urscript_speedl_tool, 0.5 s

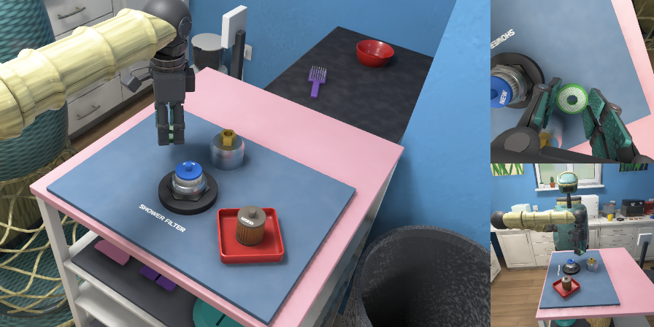R -105 583 752, 0 100 1, -22 -1 98, 45. Camera 1531, 5 66 75, 100 -8 0

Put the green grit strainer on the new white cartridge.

speedl(in_tool([-0.033, -0.161, -0.065, 0.00, 0.00, 0.00]), a=5)
rq_move(176)
